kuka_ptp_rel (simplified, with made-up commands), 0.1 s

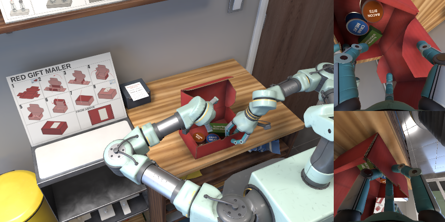R joints 96 32 -91 130 -127 91 130, 415 -48 58, 23 25 -94, -55 83 9, 4, tips 0 -7 146, 11 8 145, -8 5 146. L joints 86 37 -71 129 -144 91 115, 502 37 150, 54 -46 -70, 65 76 0, 112, tips 0 73 144, 52 -30 147, -52 -30 147. Torso joints 288. Base. Camera -223 509 981, 66 -28 -69, -40 -92 -1

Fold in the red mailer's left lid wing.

R: PTP_REL {A1 0.77, A2 0.00, A3 0.60, A4 -0.12, A5 1.01, A6 0.44, A7 -0.35}
R: GRIP(23.5)
R: SET_thumb({thumb_x 0.0, thumb_y -12.9, thumb_z 0.9})
R: SET_index({index_x 9.6, index_y 5.3, index_z 1.9})
R: SET_middle({middle_x -8.5, middle_y 5.3, middle_z 1.0})
L: PTP_REL {A1 1.02, A2 0.77, A3 0.43, A4 3.56, A5 0.60, A6 1.82, A7 1.75}
L: GRIP(142.1)
